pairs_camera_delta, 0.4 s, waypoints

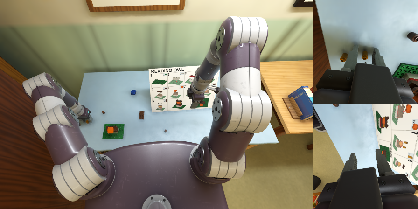R 195 -14 813, 0 48 88, -1 -88 48, 49. L -450 100 972, -1 47 88, 100 0 1, 38. Base. Camera 921, 0 -48 -88

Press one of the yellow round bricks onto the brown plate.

R: position x=+0 y=+0 z=+0 rotation rx=+0.0 ry=-0.1 rz=+0.1 | L: position x=+0 y=-2 z=-4 rotation rx=+0.2 ry=-0.3 rz=-0.4 grip=-38 | base forward=+0 left=+0 turn_left=+0.0
